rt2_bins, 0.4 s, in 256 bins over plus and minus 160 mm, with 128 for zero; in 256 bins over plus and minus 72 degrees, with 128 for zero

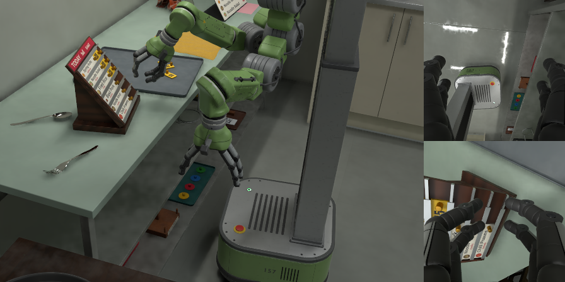R 520 133 114, 55 8 -83, -74 -41 -53, 29, tips 18 -22 147, 18 22 147, -18 22 147, -18 -22 147. L 186 583 90, 0 0 -100, 100 -8 0, 126, tips 18 74 147, 18 -74 147, -18 -74 147, -18 74 147. Base. Camera -12 1671 927, 15 -82 -56, -98 -21 4

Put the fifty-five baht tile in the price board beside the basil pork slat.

0 118 57 110 116 152 150 196 128 128 128 128 128 128 128 128 128 128 128 128 128 128 128 128 128 128 0 128 128 128 128 128 128 128 128 128 128 128 128 128 128 128
